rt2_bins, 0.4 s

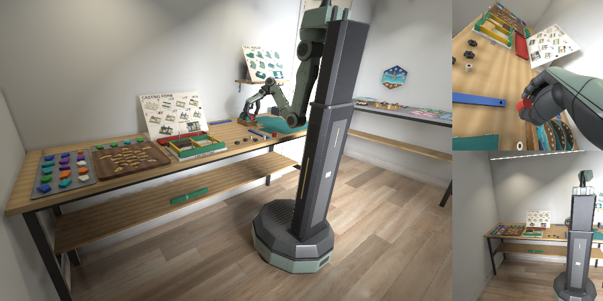R 421 111 111, 3 4 -100, 40 92 4, 22, tips 19 35 148, 31 75 150, 8 76 149, -14 49 74. Base. Camera -779 1112 488, 77 -50 -39, -54 -84 1

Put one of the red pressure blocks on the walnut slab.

0 117 200 143 128 129 154 240 129 130 127 128 126 127 128 127 127 128 129 125 128 128 128
